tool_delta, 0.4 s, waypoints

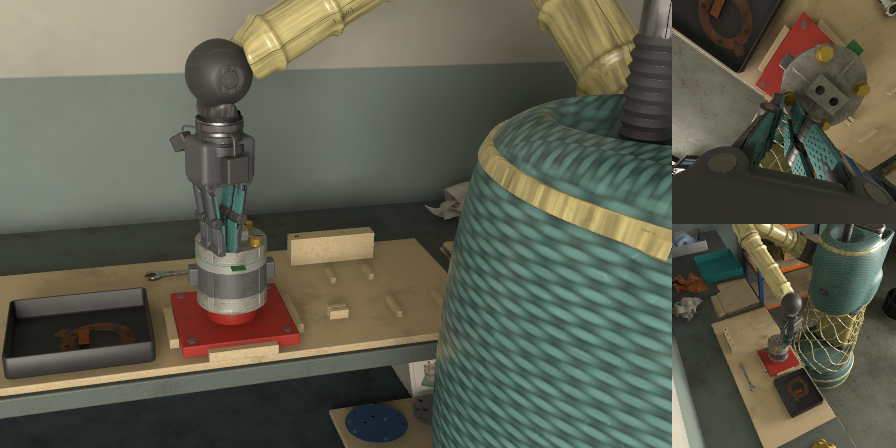R -145 461 1043, -1 100 -1, 79 1 61, 12. Base. Camera 642, 1 38 92, 100 -3 0

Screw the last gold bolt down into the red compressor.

R508483500500500606495 B500500500
